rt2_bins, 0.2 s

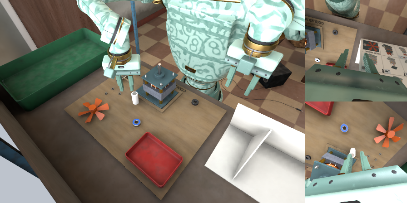R 514 -49 937, 1 0 -100, 67 -74 0, 24. L 352 260 1010, 1 0 -100, -1 100 0, 46. Base. Camera 777 320 1375, -47 -44 -76, -66 75 -3

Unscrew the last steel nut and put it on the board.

0 129 139 137 129 129 51 199 128 128 128 128 128 128 149 128 128 128
